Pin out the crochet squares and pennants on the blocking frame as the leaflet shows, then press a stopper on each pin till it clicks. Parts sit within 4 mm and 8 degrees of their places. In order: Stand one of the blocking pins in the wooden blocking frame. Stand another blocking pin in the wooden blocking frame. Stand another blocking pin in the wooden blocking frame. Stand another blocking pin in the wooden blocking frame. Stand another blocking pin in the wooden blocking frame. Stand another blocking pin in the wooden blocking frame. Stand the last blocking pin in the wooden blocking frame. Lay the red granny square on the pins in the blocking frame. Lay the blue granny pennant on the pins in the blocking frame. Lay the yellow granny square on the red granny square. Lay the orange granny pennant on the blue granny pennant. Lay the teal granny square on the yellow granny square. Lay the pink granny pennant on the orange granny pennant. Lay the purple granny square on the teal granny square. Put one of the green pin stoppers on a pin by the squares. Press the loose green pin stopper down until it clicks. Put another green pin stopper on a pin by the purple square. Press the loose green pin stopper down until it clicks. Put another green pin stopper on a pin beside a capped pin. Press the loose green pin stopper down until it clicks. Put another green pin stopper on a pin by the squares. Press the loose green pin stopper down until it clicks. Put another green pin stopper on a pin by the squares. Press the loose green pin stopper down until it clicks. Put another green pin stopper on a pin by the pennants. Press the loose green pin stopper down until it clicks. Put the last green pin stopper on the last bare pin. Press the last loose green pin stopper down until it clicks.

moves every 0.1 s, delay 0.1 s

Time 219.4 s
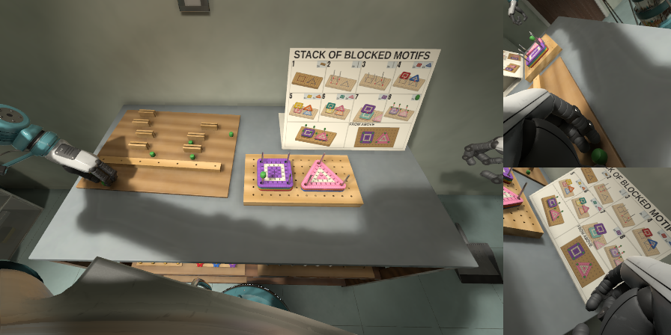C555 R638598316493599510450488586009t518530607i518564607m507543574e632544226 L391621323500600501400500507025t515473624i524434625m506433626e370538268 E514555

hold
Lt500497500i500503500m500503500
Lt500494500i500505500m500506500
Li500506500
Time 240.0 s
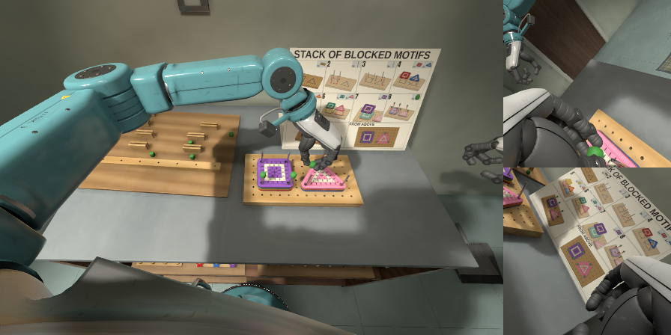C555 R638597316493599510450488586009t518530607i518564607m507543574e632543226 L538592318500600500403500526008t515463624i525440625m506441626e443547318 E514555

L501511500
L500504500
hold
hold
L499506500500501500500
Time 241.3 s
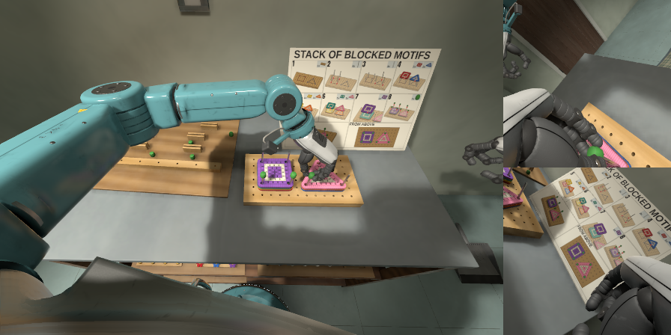C555 R638597316493599510450488586009t518530607i518564607m507543574e632543226 L539602317500600500404500527008t515463624i525440625m506441626e445554316 E514555

Lt500494498i499504499
Lt500496499i499503499m500502499
Lt500498500i500501500m500501500
Lt501500500i500499500m500499500
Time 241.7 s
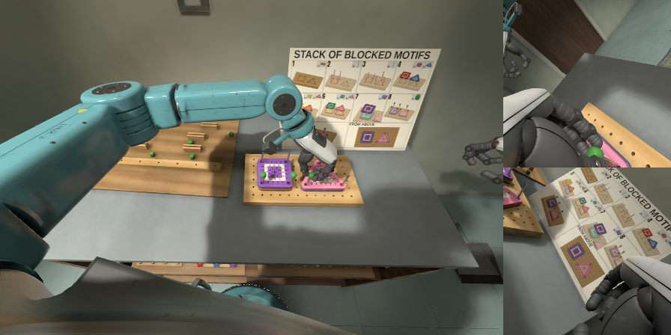C555 R638597316493599510450488586009t518530607i518564607m507543574e632543226 L539602317500600500404500527008t515464625i524441625m506441625e445554316 E514555

Lt500501500i500498500m500499500
Li500498500m500498500
Lt500502500i500497500m500497500
Li500498500
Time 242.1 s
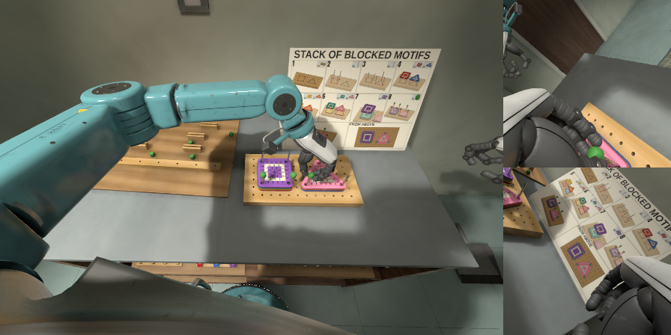C555 R638597316493599510450488586009t518530607i518564607m507543574e632543226 L539602317500600500404500527012t515466625i525439625m506440625e445554316 E514555

Lt500502500i500499500m500499500
L500499500i500501500
L500496500499501496500m500501500
L500493500498501493500t500495499i499503500m500503500
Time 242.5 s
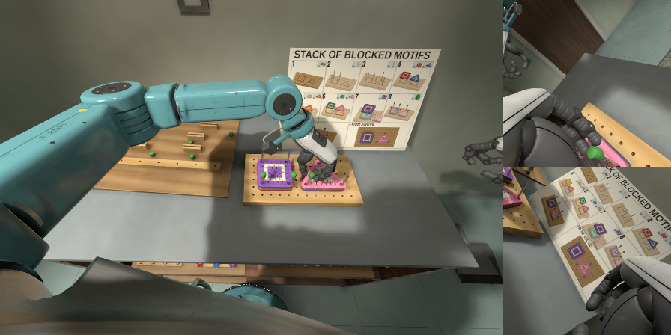C555 R638597316493599510450488586009t518530607i518564607m507543574e632543226 L539602317500600500404500527016t515468625i525437625m506437625e445554317 E514555

L499495501499500495500i499505500m500505500
Lt500495498i499502499m500502499
Lt500499500i500502500m500502500
Lt500499500i500501500m500501500
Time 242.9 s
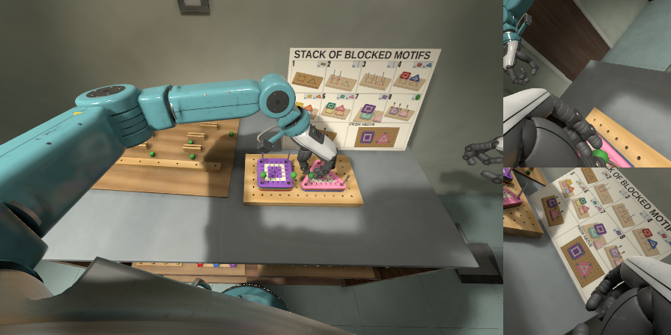C555 R638597316493599510450488586009t518530607i518564607m507543574e632543226 L539600318507600499404507527007t515463624i524441625m506441625e443555316 E514555

Lt500496499i500503499m500503499
Lt500500501i500502500m500501500
Lt500499500i500501500m500502500
Lt500495498i499502499m500503498
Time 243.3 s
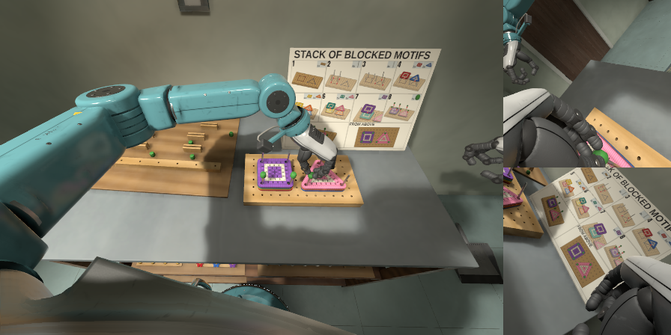C555 R638597316493599510450488586009t518530607i518564607m507543574e632543226 L539600318507600499404507527005t515462624i524443625m506442625e443555316 E514555

L500501500m500503499
L500504500i500502500m500503499
L500508500t500496499i500502500m500503499
L499510500499499500500
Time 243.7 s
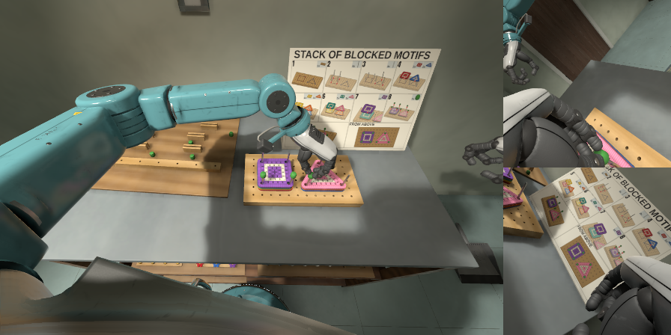C555 R638597316493599510450488586009t518530607i518564607m507543574e632543226 L539600318507600499404507527002t515460623i523444625m506443625e443555316 E514555

L498513500
L497514501499500498500
L496515501499500497500
L496514501499500498500t501495499
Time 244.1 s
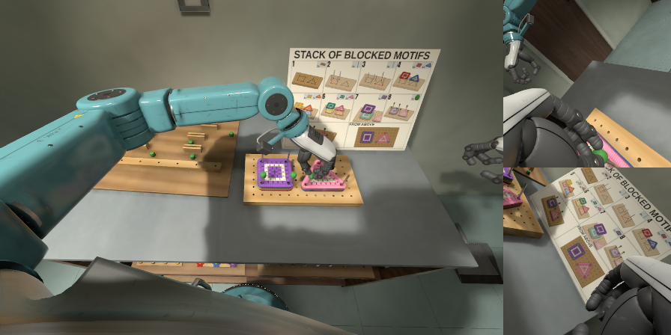C555 R638597317493599510450488586009t518530607i518564607m507543574e632544227 L539601318510599498404510526003t515461623i524443625m506443625e442557316 E514555

L497514501t501494499i499504499m500504499
hold
hold
hold
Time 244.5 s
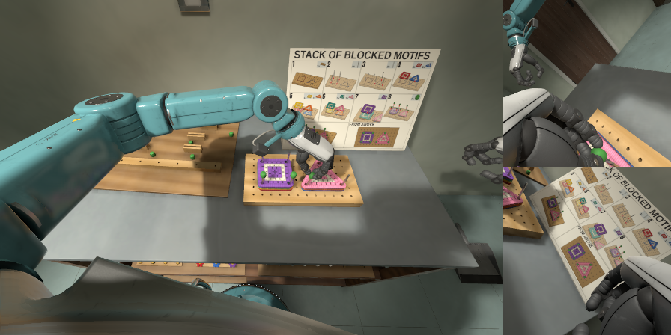C555 R638597317493599510450488586009t518530607i518564607m507543574e632544227 L539602318513599497404513526004t514461624i524441626m506442626e440558316 E514555

L498509500
L499505500500500501500t502496498m500504498
L499503500500500500500t502497499i499505499
L499501500t501498500i499504499m500503499
L500500500t501495499
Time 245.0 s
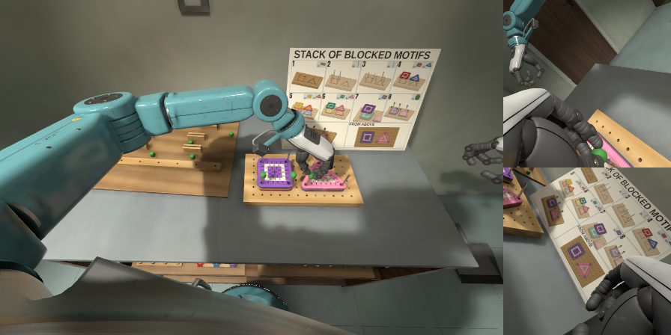C555 R638597316493599510450488586009t518530607i518564607m507543574e632544226 L539601318513599497404513526004t514461623i524442626m507443625e440558315 E514555

L500501500t501495499e500497501
Lt500498499i500501499m500501499
Lt500501500i500499500m500499500
Lt500502500i500499500m500498500
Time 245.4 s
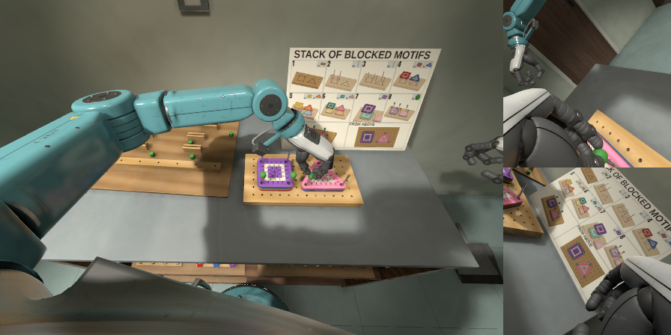C555 R638597316493599510450488586009t518530607i518564607m507543574e632543226 L539601318513599497404513526004t514461624i524442626m507443626e440557316 E514555

Lt500503500i500498500m500498500
Lt500503500i500497500m500497500
Lt500506500i500494500m500494500
Lt501506501i499495500
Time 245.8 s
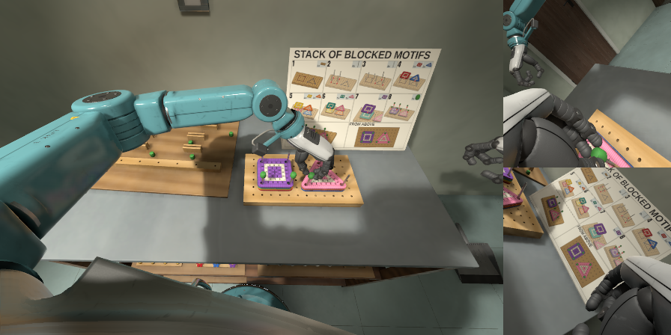C555 R638597316493599510450488586009t518530607i518564607m507543574e632543226 L538601318513599497404513526011t514465624i524438626m507440626e440557316 E514555

Li499498500
hold
hold
hold
L500491500t500503500i500498500m500498500
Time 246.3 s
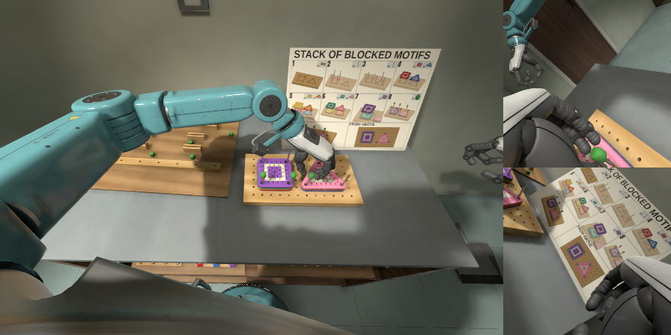C555 R638597316493599510450488586009t518530607i518564607m507543574e632543226 L538601318513599497404513526020t515470625i524435626m507435626e440557316 E514555

L499481500
L492475502500499500500
L483476505500497500500
L468486509500495501500
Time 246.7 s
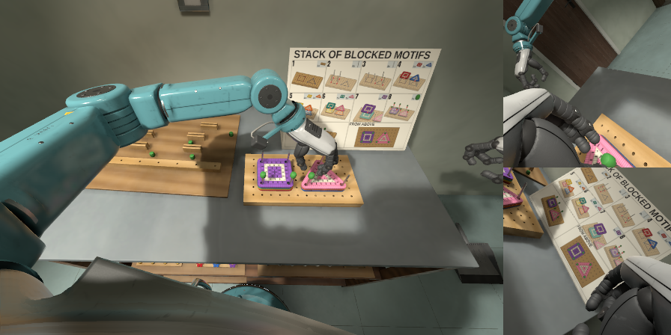C555 R638597316493599510450488586009t518530607i518564607m507543574e632543226 L537595318513599497404513526024t515473625i524433626m507433626e438554316 E514555

L455497512499494502500e458494495
L449503513499493502500e453496491
L448504514500493502500e453497487
L448504514500493502500e455497485
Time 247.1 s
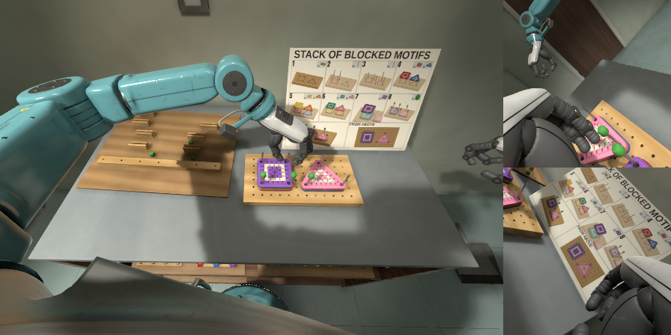C555 R638597316493599510450488586009t518530607i518564607m507543574e632543226 L520592323511599498402511517025t515473625i524433626m507433626e422551315 E514555

L448504514499493502500e457496482
L449504514499493502500e460496480
L449504514500493502500e462495478
L449504513500493502500e465494477
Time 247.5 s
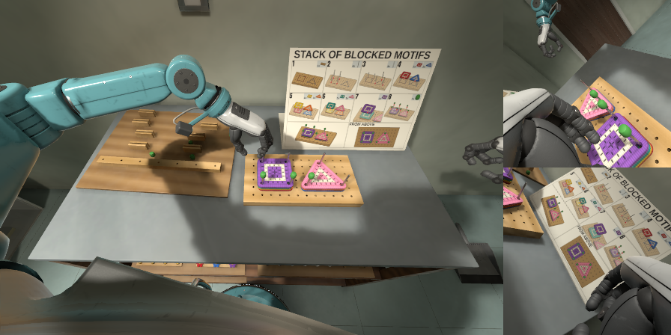C555 R638597316493599510450488586009t518530607i518564607m507543574e632543226 L498593329509600499401509507025t515473625i524433626m507433626e404550307 E514555

L448504514499493502500e467492476
L448504514499493502500
L448504514500493502500
L449503514500493502500
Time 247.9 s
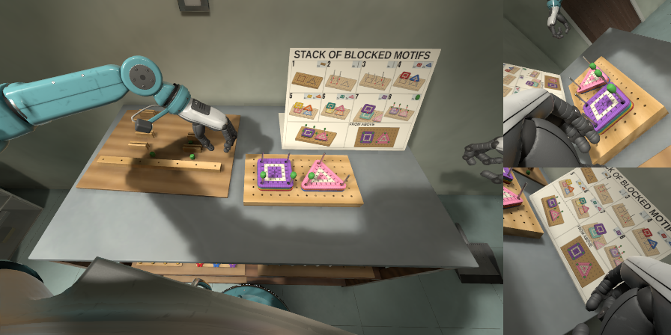C555 R638597316493599510450488586009t518530607i518564607m507543574e632544226 L476595335507600499400507496025t515473625i524433626m507433626e389547297 E514555

L449504514500493502500
L449504514500493502500
L448504514500492502500
L448503514500492502500
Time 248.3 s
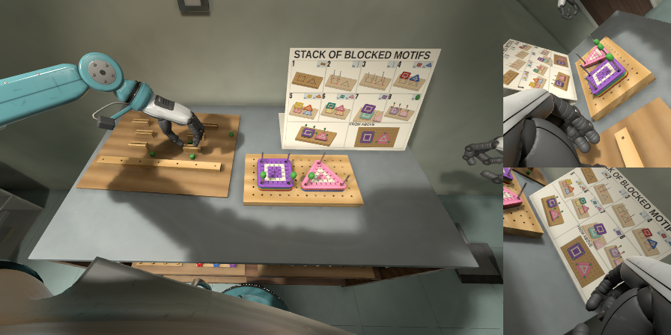C555 R638597316493599510450488586009t518530607i518564607m507543574e632543226 L454597340505600500401505486025t515473625i524433626m507433626e380544287 E514555

L448504514499493502500
L449505514499493502500
L451509514500493502500
L459519511500494502500
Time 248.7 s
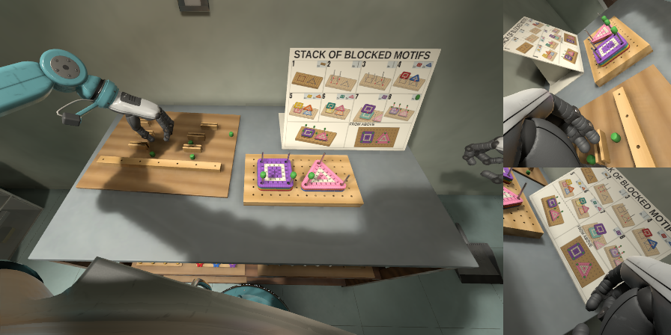C555 R638597316493599510450488586009t518530607i518564607m507543574e632543226 L432598346503600500403503475025t515473625i524433626m507433626e376542280 E514555

L470529508500496502500
L484530505
L494523502500499501500
L499513500
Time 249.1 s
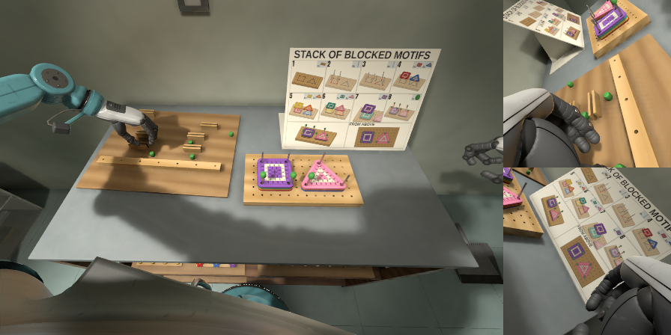C555 R638597316493599510450488586009t518530607i518564607m507543574e632543226 L419608350501600500405501469025t515473625i524433626m507433626e376544280 E514555

hold
hold
hold
hold
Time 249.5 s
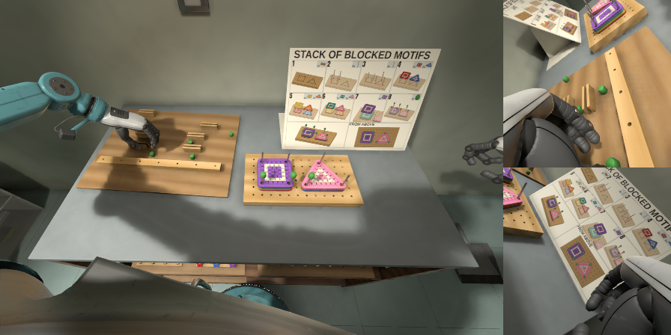C555 R638597316493599510450488586009t518530607i518564607m507543574e632543226 L418612350500600500405500469025t515473625i524433626m507433626e376545280 E514555

L500506501
L500512501e502500503
L500517500
L500517500
L500516500
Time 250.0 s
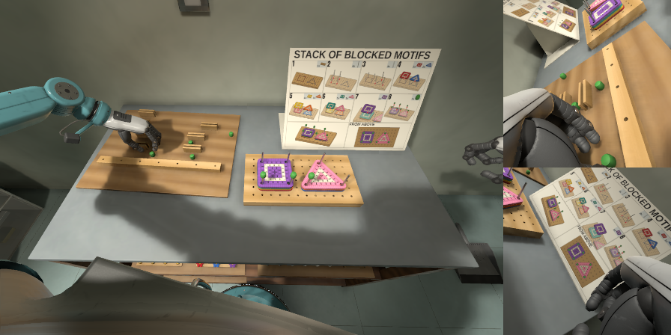C555 R638597316493599510450488586009t518530607i518564607m507543574e632543226 L418616350500600500405500469025t515473625i524433626m507433626e377545281 E514555

L499512500
L500507500
hold
hold
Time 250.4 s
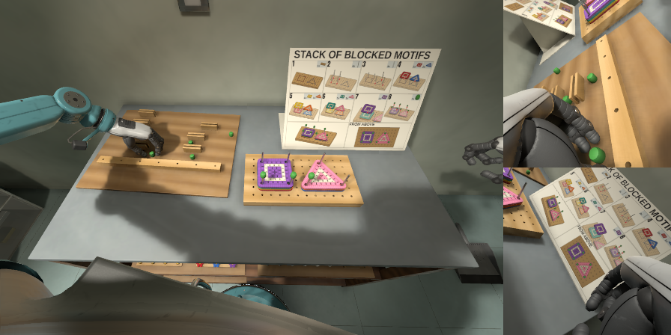C555 R638597316493599510450488586009t518530607i518564607m507543574e632543226 L418621350500600500405500469025t515473625i524433626m507433626e378547282 E514555

Lt500495500i500504500m500504500
Lt500493500i500506500m500506500
Li500506500m500506500
Lt500494500i500507500m500506500
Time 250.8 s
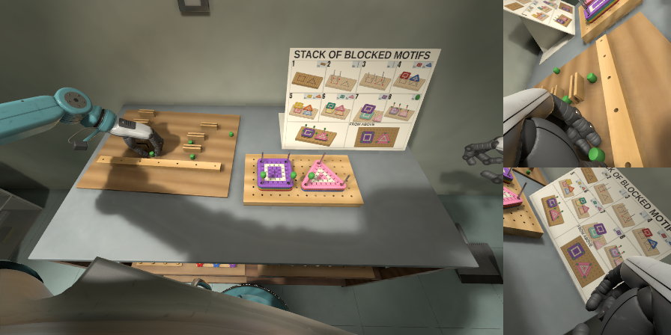C555 R638597316493599510450488586009t518530607i518564607m507543574e632543226 L418621350500600500405500469015t515468625i524438626m507438626e378547282 E514555

Lt500494500i500507500m500506500
Lt500499499i500502499m500506499
Lt501495498i500503498m500502498
Lt501490497i499504498m499503498
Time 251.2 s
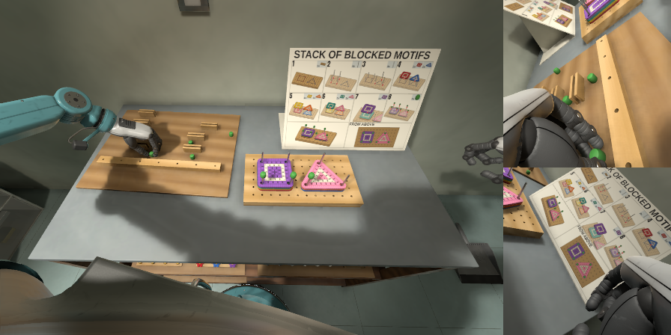C555 R638597316493599510450488586009t518530607i518564607m507543574e632543226 L418621350500600500405500469010t515467625i524442626m507443626e378547282 E514555

hold
Lt501492498m500502499
Lt501494498
hold
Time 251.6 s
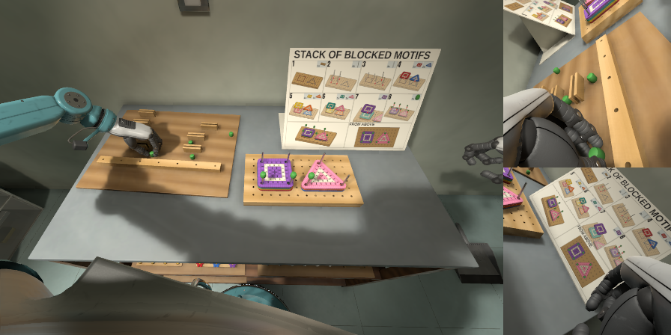C555 R638597316493599510450488586009t518530607i518564607m507543574e632543226 L418621350500600500405500469008t515465625i524441626m506442625e378547282 E514555

Li499505499
L500498500t500493498
L500489500
L501478500i499505498
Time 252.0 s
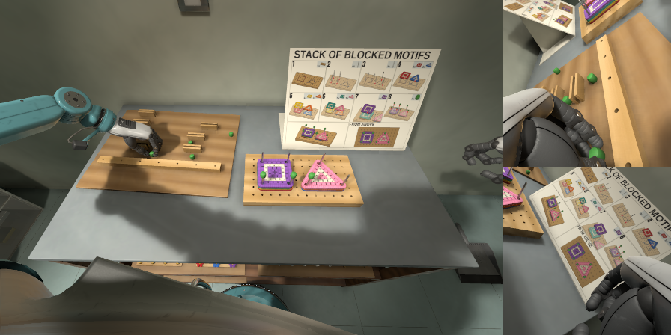C555 R638597316493599510450488586009t518530607i518564607m507543574e632543226 L418620350500600500405500469008t515465624i524441626m507442625e378547282 E514555

L508467499t501492498m499503499
L518462497
L535471495
L548484493
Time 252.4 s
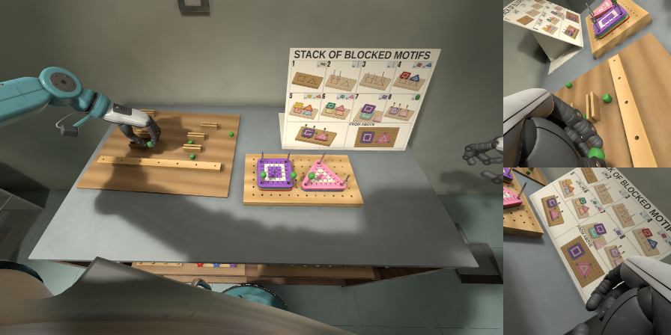C555 R638597316493599510450488586009t518530607i518564607m507543574e632544226 L424607350500600500405500469008t515465624i524441626m506442625e376543280 E514555

L556491492
L557492491i499506499
L556491491t501492498e513502519
L556491491i499506498
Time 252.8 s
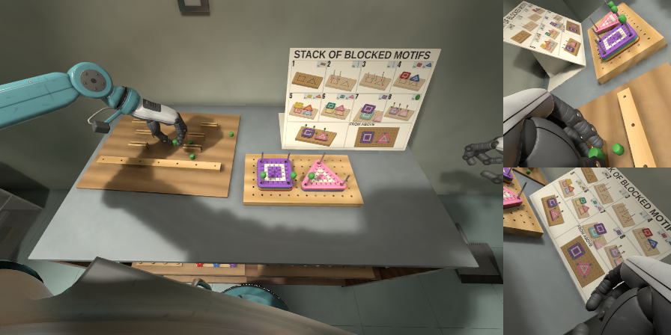C555 R638597316493599510450488586009t518530607i518564607m507543574e632543226 L447603346500600500405500469008t515465624i524441626m506442625e379545285 E514555

L557491492t501491498
L557492491
L556491491
L556491492
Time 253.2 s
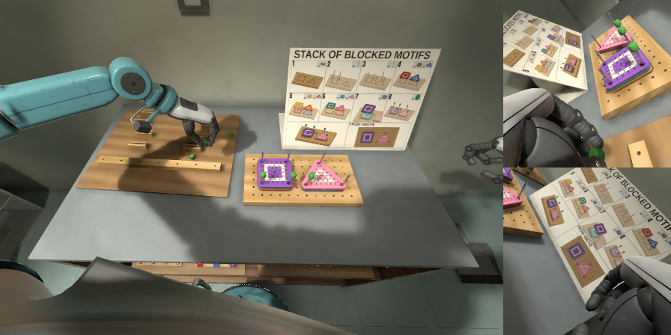C555 R638597316493599510450488586009t518530607i518564607m507543574e632543226 L471599342500600500405500469008t515465625i525442626m506442625e387546295 E514555

L556492492501499500500
L556492492e537501526
L554491491
L550493492
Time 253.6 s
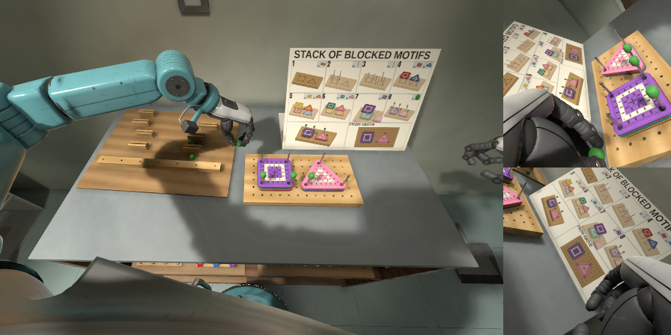C555 R638597316493599510450488586009t518530607i518564607m507543574e632544226 L494595339499600501405500468008t515465625i525442626m506442625e402549306 E514555

L536501495
L521507497
L508507499
hold
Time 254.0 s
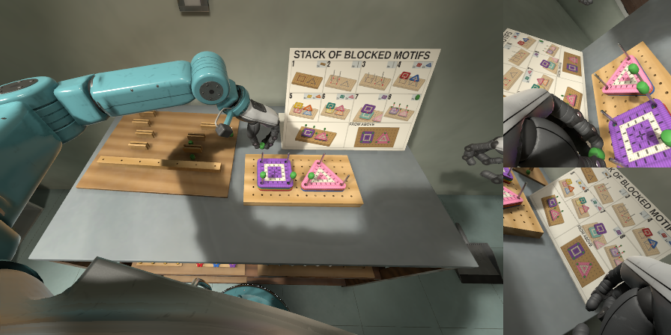C555 R638598316493599510450488586009t518530607i518564607m507543574e632544226 L508596337499600500405500468008t515465625i525442626m506442625e415550312 E514555

L500500500
hold
L500501499
L500506499500501499500
L500510498499501499500
L500511499
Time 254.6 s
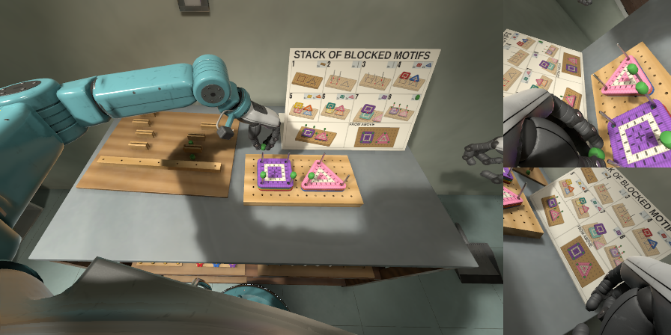C555 R638598316493599510450488586009t518530607i518564607m507543574e632544226 L508597337500600501405501469008t515465625i525442626m506442625e415551312 E514555

L500509500
L500507500
L500506500
hold
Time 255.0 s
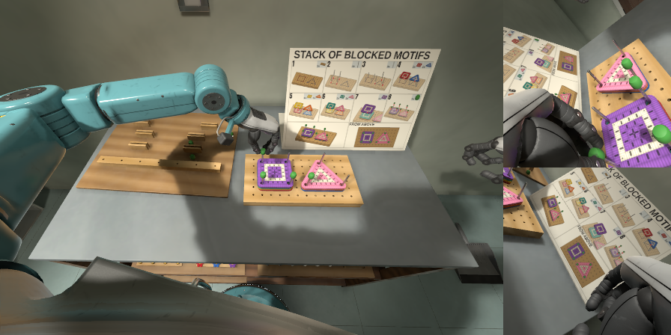C555 R638598316493599510450488586009t518530607i518564607m507543574e632544226 L508601336501600500405501469008t515465625i525442626m506442625e415553312 E514555

hold
hold
L500500500t501495498i499503499m500502499
Lt499500500i500501500m500501500
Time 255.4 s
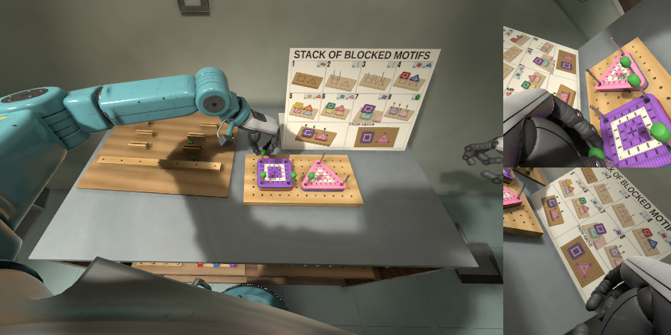C555 R638598316493599510450488586009t518530607i518564607m507543574e632544226 L508602336501600500405501469008t515465625i525442626m506442625e415554312 E514555

Lt500501500i500499500m500499500
Lt500501500i500498500m500498500
Lt500502500i500497500m500497500
Lt500503500i500497500m500497500
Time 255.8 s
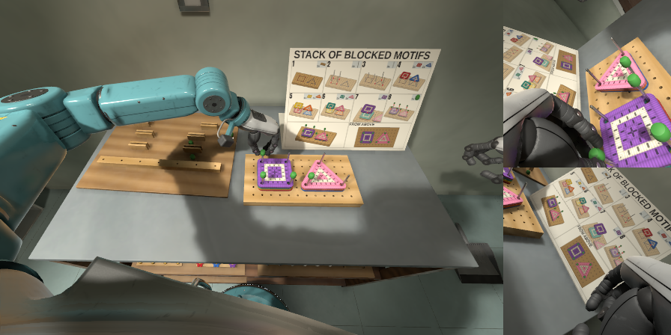C555 R638598316493599510450488586009t518530607i518564607m507543574e632544226 L508602336501600500405501469011t514467625i525440626m506441626e415554312 E514555

Lm500497500
Lt501501500m500499500
Li499500500
hold
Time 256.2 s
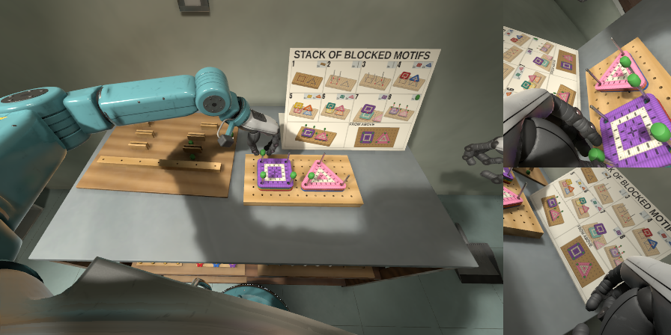C555 R638598316493599510450488586009t518530607i518564607m507543574e632544226 L508602336501600500405501469017t514469625i525437626m506438626e415554312 E514555

L500498500501500499500
L499496500502500495500
L499495500502500494500t500494500i500506500m501505500
Lt501494498i500504499m500502499
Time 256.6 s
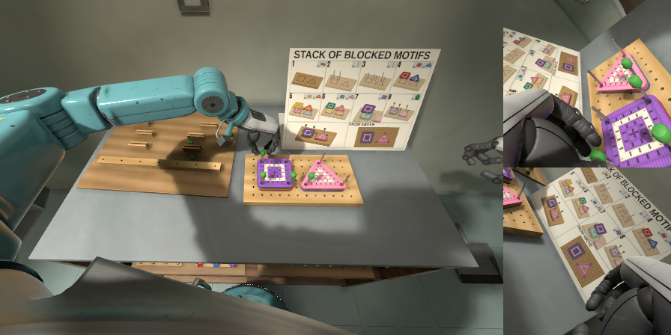C555 R638598316493599510450488586009t518530607i518564607m507543574e632544226 L508601336504600501405504469016t515469625i524438626m506438626e413554311 E514555

Lt500496499i500504499m500502499
Lt500497499i500503499m500502499
Lt500494499i500504499m500503499
Lt500501500i500499500m500499500
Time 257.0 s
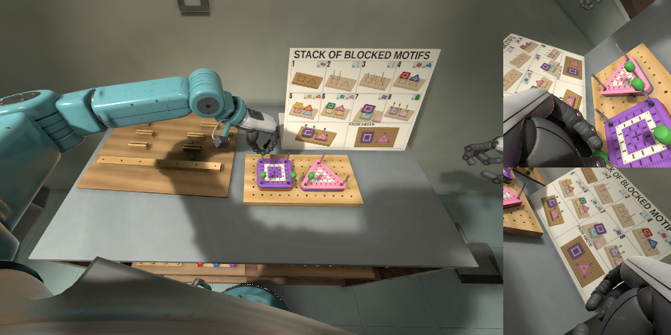C555 R638598316493599510450488586009t518530607i518564607m507543574e632544226 L508600336507600502405507469007t515464624i524443625m506441625e412554310 E514555

Lt500498499i499501500m500501500
Lt500497498i499502499m500502499
Lt500497499i500502499m500501499
L499502500t500497499m500502499
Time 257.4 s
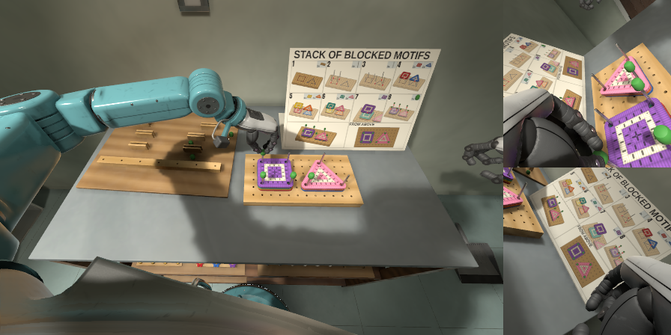C555 R638598316493599510450488586009t518530607i518564607m507543574e632544226 L508600336506600502405507469004t515462623i523444625m506442625e412554310 E514555

L498506500
L498509500
L498511500
L498513500500500499500
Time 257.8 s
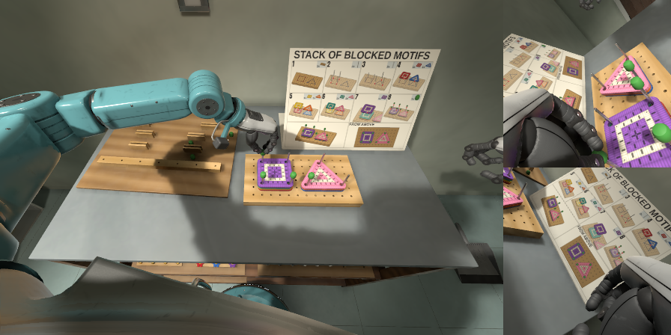C555 R638598317493599510450488586009t518530607i518564607m507543574e632544227 L508601337507600502405507469003t515461623i524444624m506442624e412555310 E514555

L496514500501500497500i499502500m500503499
L496514499501500497500t501497500
hold
hold
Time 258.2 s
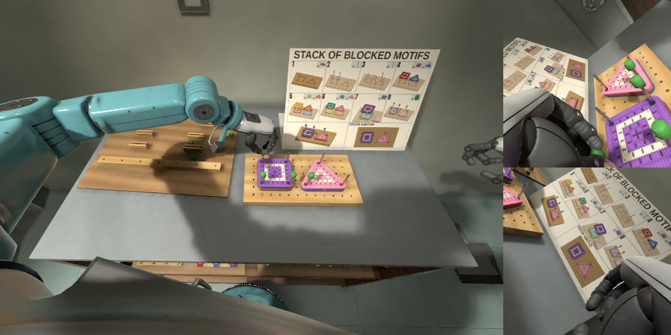C555 R638598317493599510450488586009t518530607i518564607m507543574e632544227 L508602337512599505406513469004t515461623i524443625m506441625e410556309 E514555

hold
hold
L497509499499500501500
L498506499
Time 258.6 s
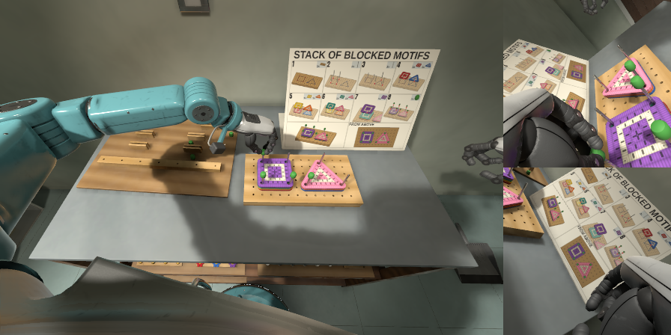C555 R638598317493599510450488586009t518530607i518564607m507543574e632544227 L508602337513599505406513469004t515461623i524443625m506441625e409556309 E514555

L499503499500500501500
L500501499
L500501500500500500500
Li500502499m500502499
